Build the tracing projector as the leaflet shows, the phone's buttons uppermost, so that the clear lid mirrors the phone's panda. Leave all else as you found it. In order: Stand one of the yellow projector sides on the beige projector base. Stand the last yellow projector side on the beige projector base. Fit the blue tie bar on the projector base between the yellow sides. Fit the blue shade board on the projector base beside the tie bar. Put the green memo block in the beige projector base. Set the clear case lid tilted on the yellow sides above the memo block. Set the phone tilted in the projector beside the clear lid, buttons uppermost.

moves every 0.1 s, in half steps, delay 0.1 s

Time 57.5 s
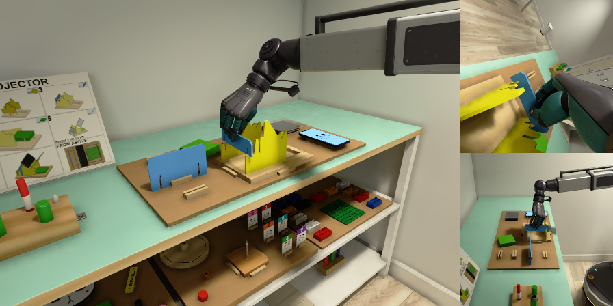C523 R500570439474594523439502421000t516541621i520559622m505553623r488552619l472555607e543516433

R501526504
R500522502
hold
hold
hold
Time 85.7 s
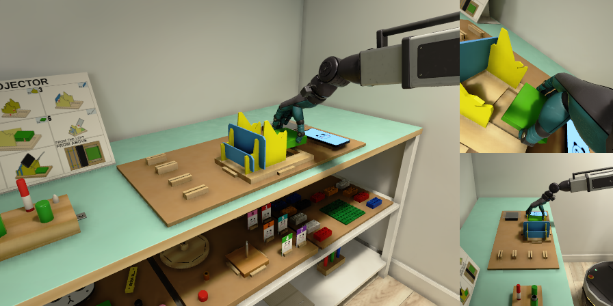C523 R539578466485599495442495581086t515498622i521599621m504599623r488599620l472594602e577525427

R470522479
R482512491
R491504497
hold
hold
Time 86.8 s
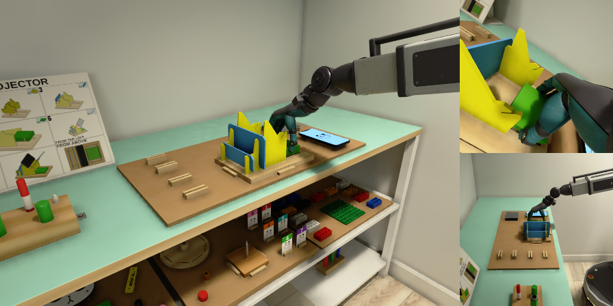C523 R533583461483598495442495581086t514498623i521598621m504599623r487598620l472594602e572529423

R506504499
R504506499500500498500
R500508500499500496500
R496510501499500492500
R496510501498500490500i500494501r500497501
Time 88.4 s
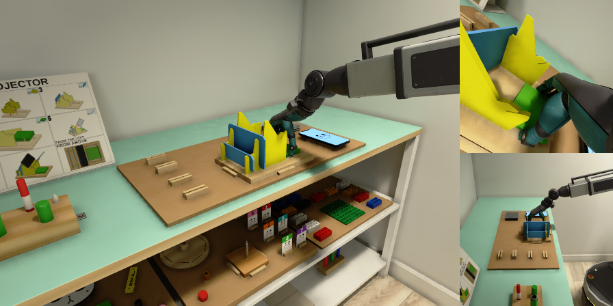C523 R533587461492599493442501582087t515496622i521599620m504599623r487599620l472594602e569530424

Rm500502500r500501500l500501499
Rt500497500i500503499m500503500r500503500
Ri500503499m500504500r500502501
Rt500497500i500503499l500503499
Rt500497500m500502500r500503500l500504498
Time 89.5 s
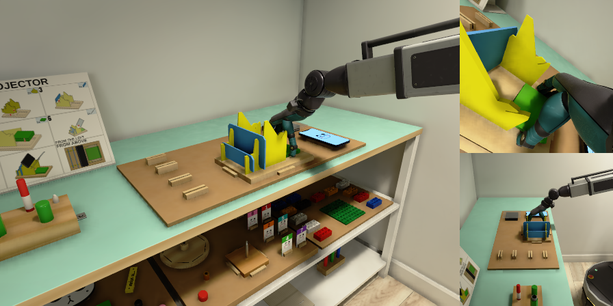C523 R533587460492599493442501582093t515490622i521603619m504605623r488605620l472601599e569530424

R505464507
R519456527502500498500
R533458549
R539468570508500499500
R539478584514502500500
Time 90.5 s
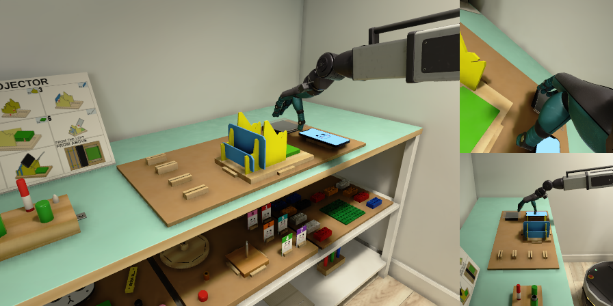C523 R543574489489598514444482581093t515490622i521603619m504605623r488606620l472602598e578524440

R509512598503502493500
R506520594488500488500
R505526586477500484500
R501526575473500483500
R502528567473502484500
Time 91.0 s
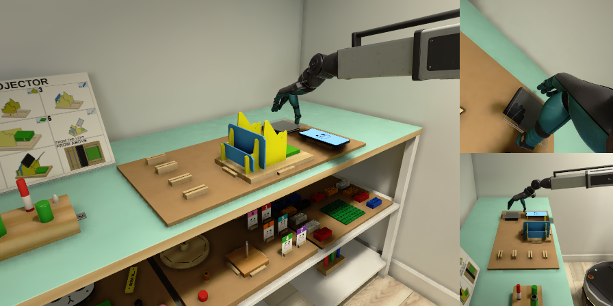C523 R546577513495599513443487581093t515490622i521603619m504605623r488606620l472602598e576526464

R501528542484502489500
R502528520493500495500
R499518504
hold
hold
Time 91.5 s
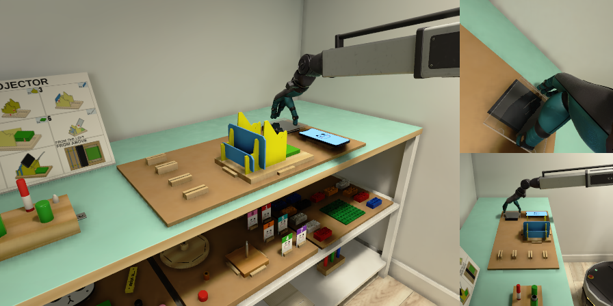C523 R547584523503600499442503582093t515490622i521603619m504605623r488606620l472602598e573528480

hold
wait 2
Rt500497500i500505498m500502499
Rt500487497i500515492m500510495r500507497l500502499
Rt498480491i500522486m500516490r500515491l499509494
Rt501478485i500520483m500522483r500519487l497516486
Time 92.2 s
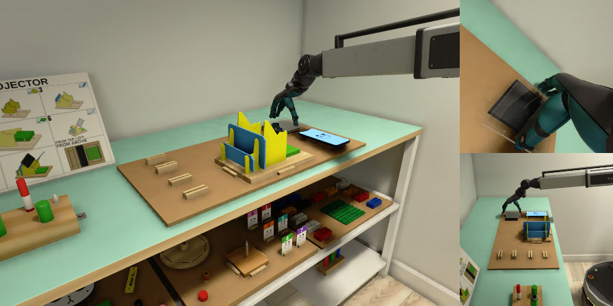C523 R546584523503600499442502582093t515482621i521613615m504611620r488609618l472603598e573528480

Rt500485486i500510489m500515487r500518485l497517484
Rt500492492i500506492m500510491r500513487l497514484
Rt500497496i500503496m500505495r500508491l499508490
hold
R500502500t500501499i500497502m500498502r500496503l501498503
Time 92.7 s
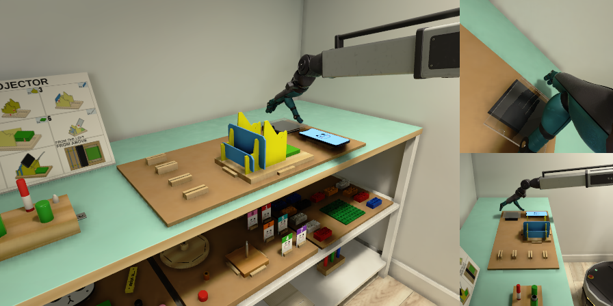C523 R546584523503600499442502582093t515463606i521630600m504631604r488632600l468623577e573528480

R500514498t500504503i500495505m500495505l501496505
R498528498t500505503l501496505
R496532499t500505503i500496504m500495504r500496504l501497504
R498526498t500505503i500496504m500496504r500496504
R498516498t500501501i500498501m500499500l501498502
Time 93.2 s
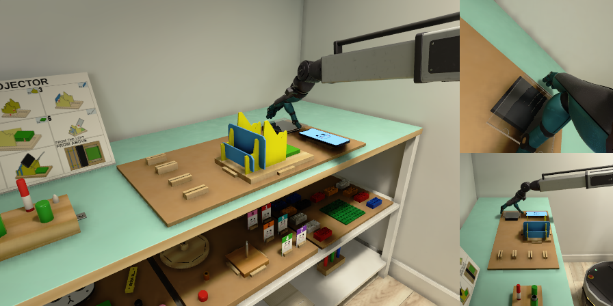C523 R546590522503600499442502582093t515468608i521624605m504625609r488626605l470619583e572532480

Rt500505503i500496502m500498501
Rt499500500i500499501m500499500
R500500500t500503502i500497502m500498501
Rt500500501i500501500m500500501r500498501l499502498
Rt500503504i500497502m500497503r500495504l500499501
Rt500508505i500494504m500494505r500492506l501496504
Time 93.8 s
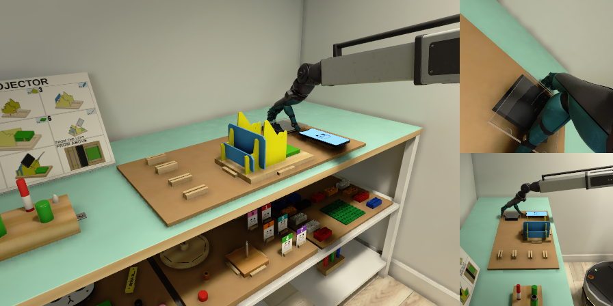C523 R546591522503600499442502582093t515472611i521620608m504623611r488624607l470618584e572534480

Rt500511506i500490507m500490507r500490507l502493507
Rt500509505i500493505m500489507r500492505l501494507
Rt501504504i500500499m500501498r500499500
Rt500503502i500500499m500503497r500499500
hold
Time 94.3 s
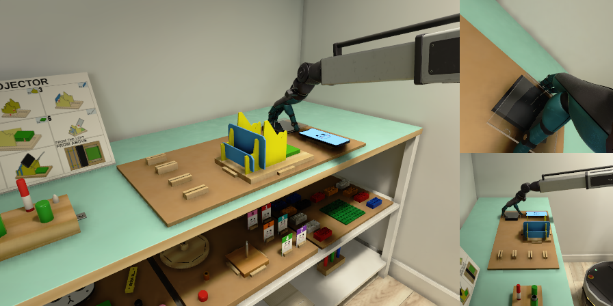C523 R546590522503600499442502582093t515476615i521615612m504615618r488615614l471612591e572534480

Rt499504502i500497502m500498501r500501500l500498502
Rt499505502i500496502
Rt499507503i500495503m500496502r500499500l500497502
Rt499509503i500495503r500497502
Rt500510504i500494503m500496502
R500498500r500498501
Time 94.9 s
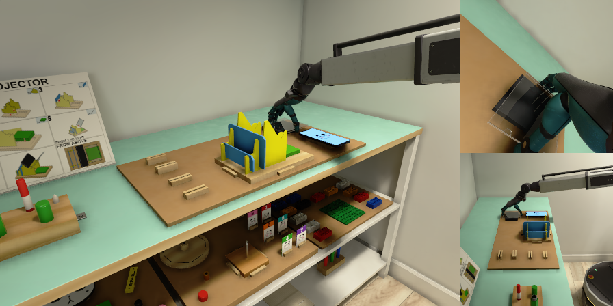C523 R546591522503600500442502582093t515478616i521616611m504616616r488617613l471607594e572534480

R500482500m500496502r500496502l500499501
R498462498500500498500t499510503r500496502
R497446484503500493500r500497501
R496440466508500488500
R494438442515500479500
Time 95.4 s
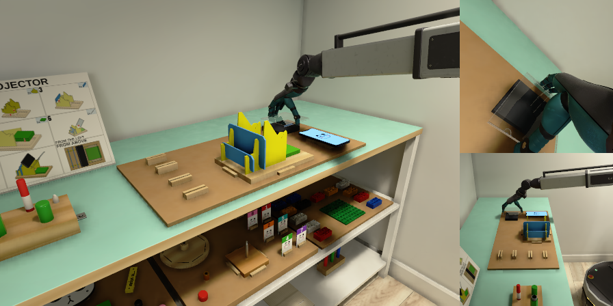C523 R546584521505600500442503582093t515478616i521616612m504616616r488616614l471606595e572528478

R490442422517500473500
R491442412521500470500
R490444410521500470500
R486446409521500468500
R481452406521500468500t498508503m500495501
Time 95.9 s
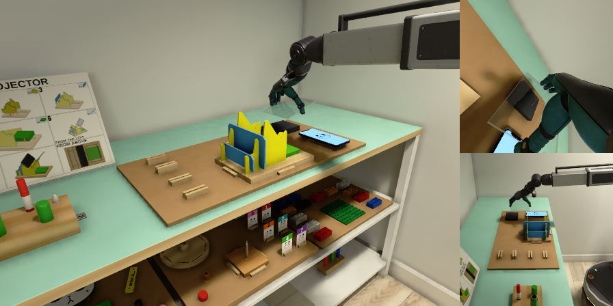C523 R545567500529594518443501582093t515479616i521616611m504616616r488616613l471606595e563516452

R477458403521500468500
R470464402519502468500
R466468400519502468500
R464474401519500470500
R466480411517500473500
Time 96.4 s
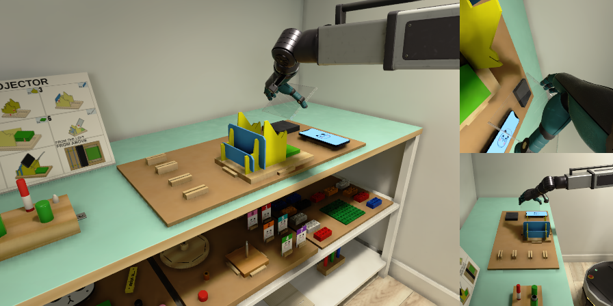C523 R540556475553577535444501583093t514479617i521616612m504616616r488616613l471606595e549512422

R471490426514500477500
R478508455508500486500
R484522478501500494500t499507503r500496502
R491518494
hold
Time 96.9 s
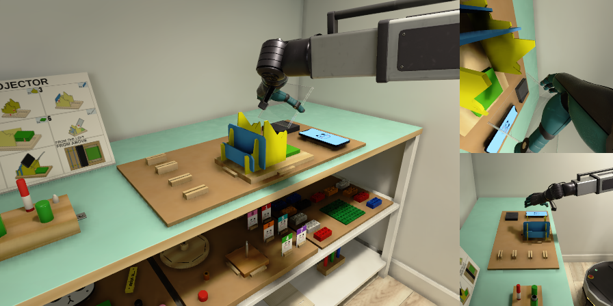C523 R535556462562566541444501583093t514478617i521616612m504616616r488616613l471606595e540515405

hold
hold
R500504502
R499508504
R499510506500498502500
R499512506t499507502i500496502r500495502
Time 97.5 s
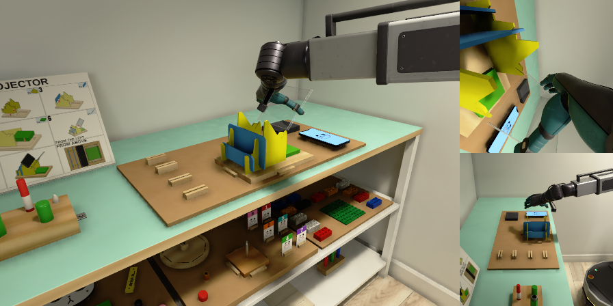C523 R534557462562567541444502583093t514478617i521615612m504616616r488616613l471606595e540517405

R501512504
R500510502
R498508498
R493508497
R491508495
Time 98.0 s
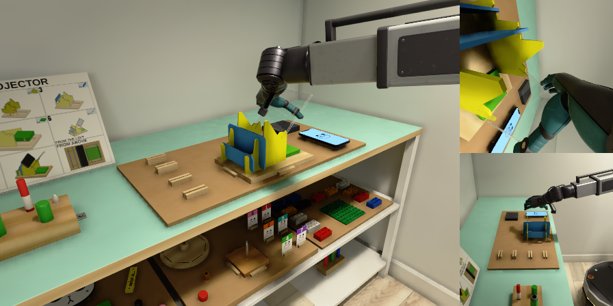C523 R534560462561567542443501582093t516479617i521616612m504616616r487615613l471606595e540519405

R493508497
R493510497
R493510497
R493508495
R493508497t496506502i501496502m501495502r501496502
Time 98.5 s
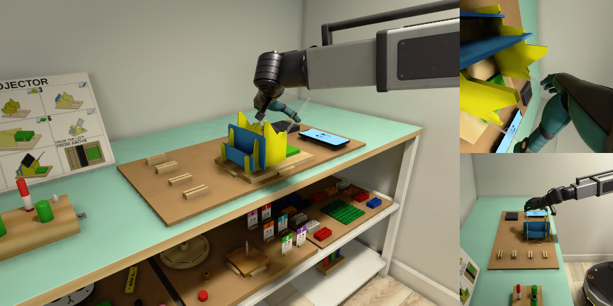C523 R532562461561567542443501582093t516479617i521616612m504616616r487615613l471606595e539521404

R493508497
R493508497
hold
Rt499506502r500494503
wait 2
Rt500504501i500497501m500496501r500496502
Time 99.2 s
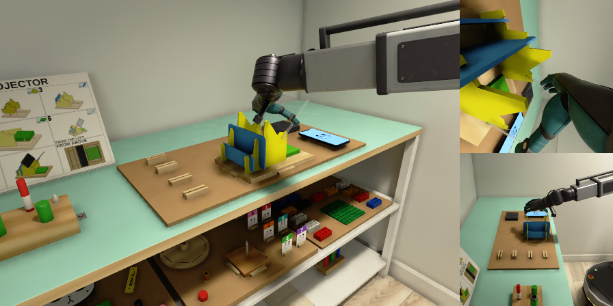C523 R531563460561567542443501582093t513479617i521616611m504616616r487616613l471606595e537522403

Rt500501500i500499500m500499500r500499500
Rt500499500i500501500m500501500r500500499
Ri500501500m500501500r500501499l500501499
Rt500498499i500501499m500501499l500502499
Rt500498499r500501499l500502498
Rt500495498i500503497m500503497r500503498l500504497
Rt500494494i500505496m500505495r500506495l500507494
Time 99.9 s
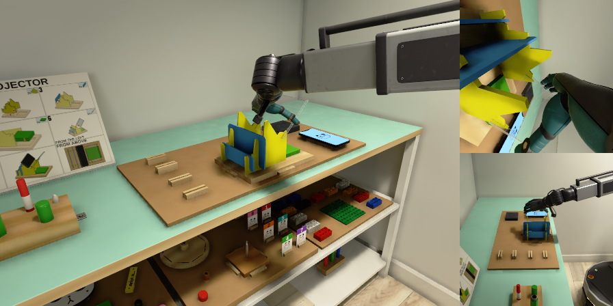C523 R531564460561567542443501582093t514477616i521618610m504618615r487618612l471608594e537522403

Rt501496495i500503497m500504496
Rl499505495
Rl499504496
hold
hold
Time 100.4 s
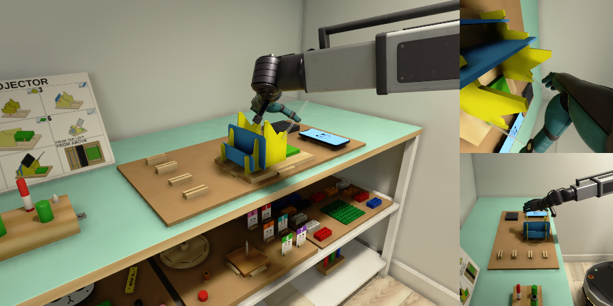C523 R531564460562567542443501582093t506475614i521622607m504623611r487624607l471615588e537522403

R500498502t505499498
hold
hold
R498494500
R491478495i500500501
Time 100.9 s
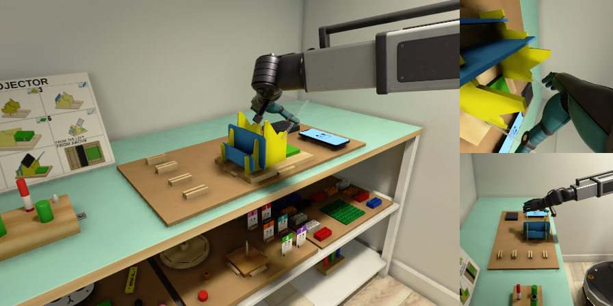C523 R531563460562567542443501582093t515472611i521622606m504623611r487624607l470617585e537522403

R489460494500502502500
R500446502501510506500
R519438517502520512500
R537444528503528518500
R549452534503532520500
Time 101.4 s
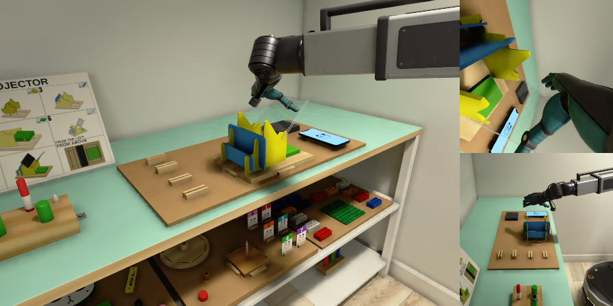C523 R531554460561569539447499585093t515472611i521622607m504623611r487624607l470617585e537512404

R553456537503534520500
R551458538503532520500
R549468536504530522500
R547480534506530523500
R546494530506528525500
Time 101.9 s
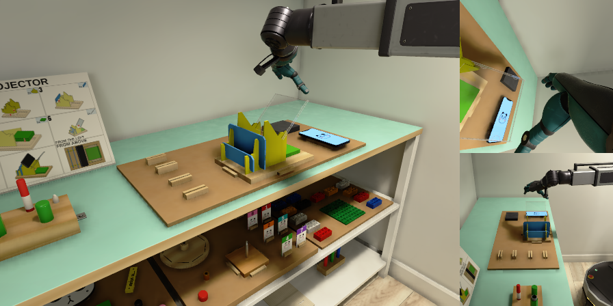C523 R545541469555580522478488597093t515472611i521622607m504623611r487624607l470617585e544501415

R541506527509524527500
R539516524509522529500
R536524522509522531500
R536528522509522531500
R536530522509520531500
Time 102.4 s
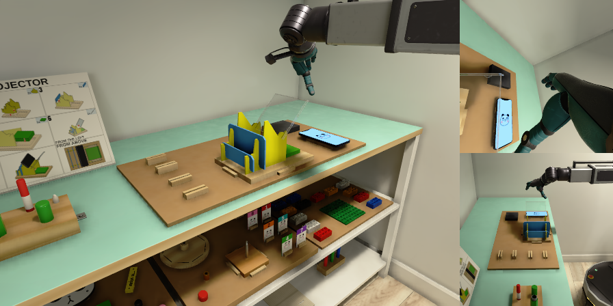C523 R555544476537591518505479598093t515472611i521622607m504623611r487624607l470617585e554502421

R536528522509520531500
R538528522509520531500
R536530522509520531500
R536532522509520531500
R536532520509522531500
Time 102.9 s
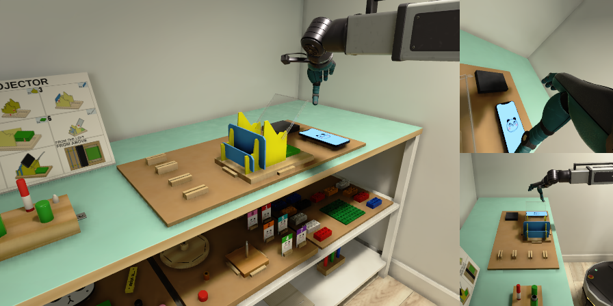C523 R563551481516597520527476593093t515472611i521622607m504623611r487624607l470617585e566508424

R534534518507524529500
R532540519503528526500
R525546518498530521500
R517550513490532512500
R508550511483532505500
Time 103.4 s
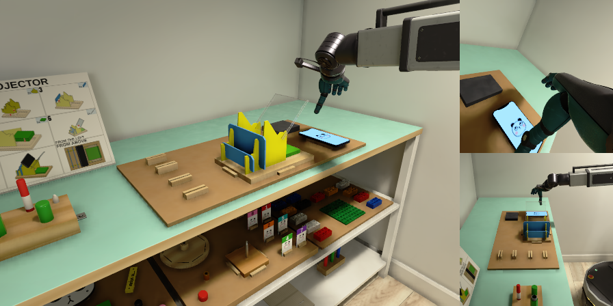C523 R572562487495597524556483581093t515472611i521622607m504623611r487624607l470617585e574515429

R501550508478530502500
R499550506475530498500
R497550505473530499500
R497548505475526498500
R498544502484516499500
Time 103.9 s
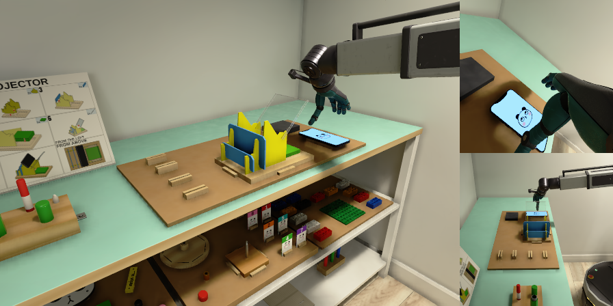C523 R573574488497600509575497566093t515472611i521622607m504623611r487624607l470617585e568521443

R500536500491508497500
R500518500498502498500
hold
hold
R498506502t500500501i500497502l500499501
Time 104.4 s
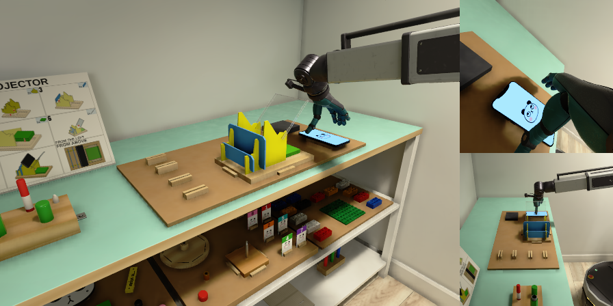C523 R573583488498600499582502557093t515472611i521622607m504623611r487624607l470617585e565527448

R498512502t500502504i500494504m500497503r500497503l501496504
R498514500t500508505i500491506m500493505r500493505l501493507
R498514500t500511506i500490507m500490507r500490507l501491508
R498514500t500510505i500489507m500489508r500489507l501490508
R498514502i500489506m500489507r500490507l500490507
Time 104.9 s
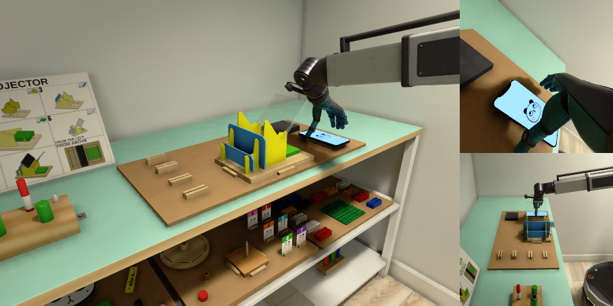C523 R573585488498600499582502558093t515476615i521615612m504618614r487619611l471612590e565529449

R496514503t500503501i500489505m500489505r500490505l500491506
R496514503t500502500i500495502m500489502r500490503l500495503
Rt500504502i500497501m500496501r500495501
Rt500507502i500498500m500497500r500497501l500498501
R500500500t500510502i500497501m500497500r500496500l500497501
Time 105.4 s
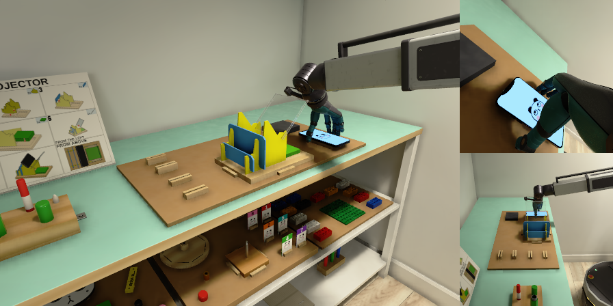C523 R573588488498600499582502558093t515486620i521601620m504601623r487603619l472600600e565532449

Rt500501500i501500500m500498500
Rt500507502i500496502m500495501
Rt500503500i500503499m500499500l500504499
Rt500506500i500501500m500498500r500498500l500501500
Rt500506499i500498500m500496499r500495500l500498501
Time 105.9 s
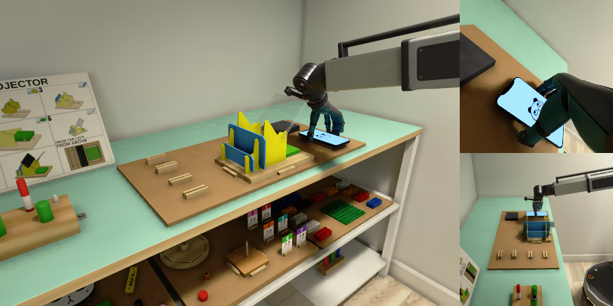C523 R573589488498600499582502558085t515496623i521597621m504597623r487598619l472597600e565532449

Rt500508500i500493502m500492500r500492500l500495503
Rt500510500i500491502m500495500r500494500
Rt500503500i500498501m500499501r500494500
Rt500501500i500502499m500499500r500499500l500497501
Rt500508500i500499500m500496500r500498500l500496502
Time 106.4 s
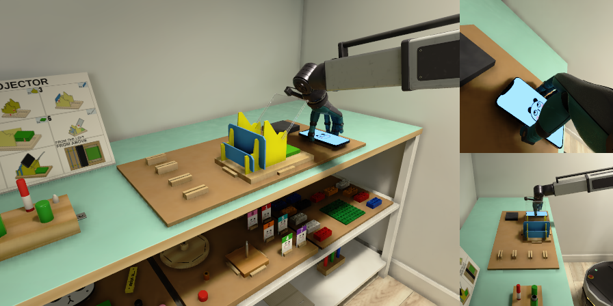C523 R573589488498600499582502558076t515502622i521594622m504593623r487592619l472594602e565532449

Rt501516500i500494501m500494500r500497501
Rt501519500i500492502m500494500
Rt501521499i500490502m500490500r500496501l500498501
Rr500497500l501496501
hold
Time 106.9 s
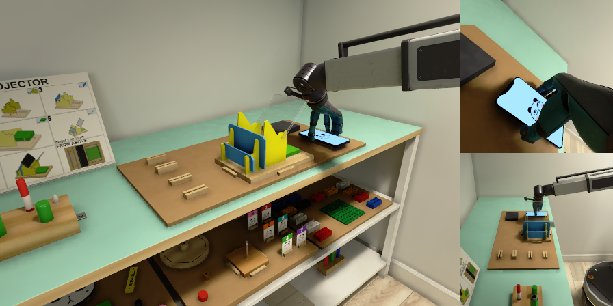C523 R573588488498600499582502558073t515504622i521592622m504592623r487592620l472589604e565532449

Rt500521498
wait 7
R498482500
R496460501
R496438499498500502500
R493424497495500507500
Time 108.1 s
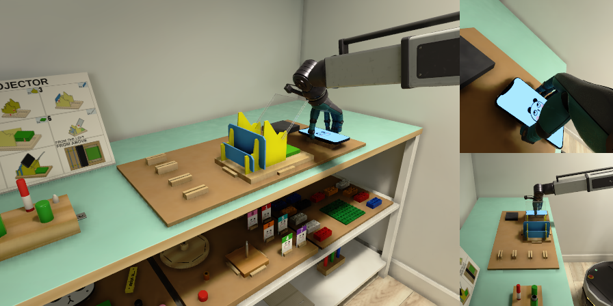C523 R573585488498600499582502558073t515504622i521592622m504591623r487592619l473586605e565529449

R487408494490500514500
R480398491485500521500
R476392488482500524500
R473394486480500526500
R469396485481500528500
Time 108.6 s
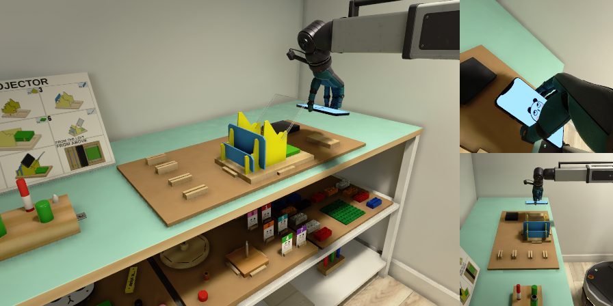C523 R568561486484598489580519557073t515504622i521592622m504591623r487592619l473586605e567505451

R462400480481500528500
R448412471479500528500
R437430462477498530500
R423450455477498532500
R416468448477500532500t499521498i500492501r501497500
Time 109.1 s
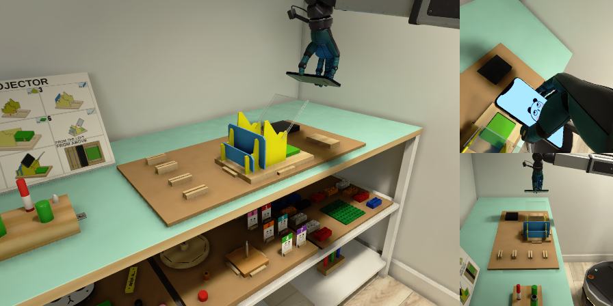C523 R558539480463589474573545551073t515504622i521592622m504591623r487592619l473586605e569482454

R409480443479500530500
R409492443479500528500
R411514443481500528500
R415536446484500523500
R424560450487498519500
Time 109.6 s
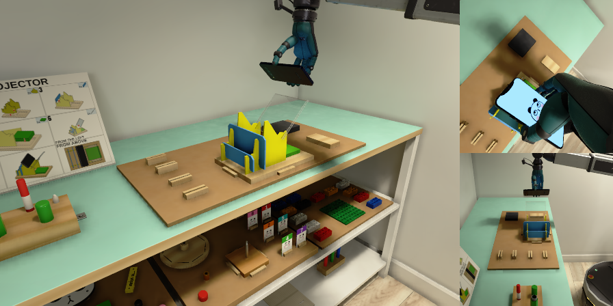C523 R533533464440568458556573539073t515504622i521592622m504592623r488592619l473586605e562481449

R435576457490500514500
R447576465492500510500
R456566471495500507500
R466550478
R479534485
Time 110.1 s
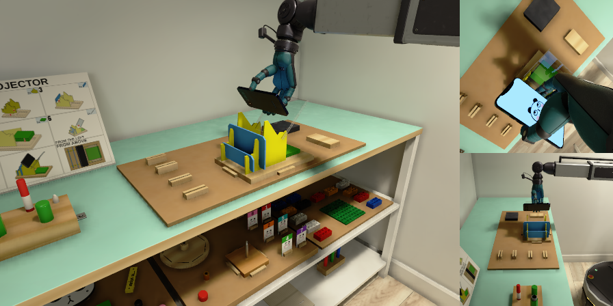C523 R517549453433557453547582533073t515504622i521592622m504592623r488592619l473586605e553497444

R489518494
hold
hold
hold
R498504498500502500500
R495510497500504500500
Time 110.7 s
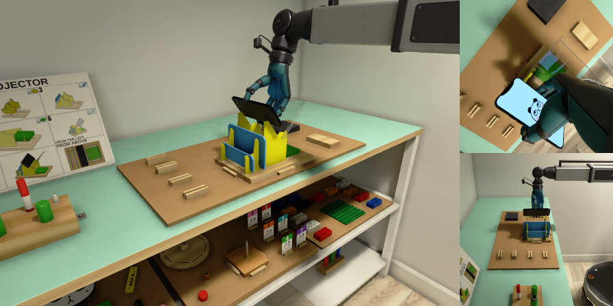C523 R514554451433557453546582533073t515504622i521592622m504592623r488592619l473586605e551502442

R495512497t501521498i499492501m501491499r500496501
R498512498500502500500
hold
R500502500
Rr500498500
